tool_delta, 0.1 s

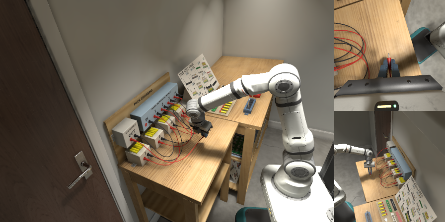R 116 731 844, 24 94 25, 73 0 -68, 10. Base. Camera 821, -7 55 83, 99 12 0

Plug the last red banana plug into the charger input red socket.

R489483483507500482490 B500500500
